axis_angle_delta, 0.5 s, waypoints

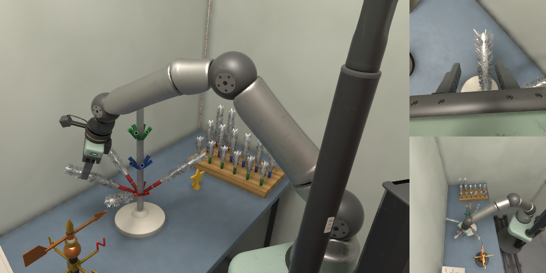R 490 515 220, 25 28 -93, 97 -14 22, 58. Base. Camera -441 520 787, 83 -33 -45, -33 -94 8

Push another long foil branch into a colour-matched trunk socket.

position: -9.6 -16.2 5.7; rotation: -0.57 0.29 -0.77 3.7
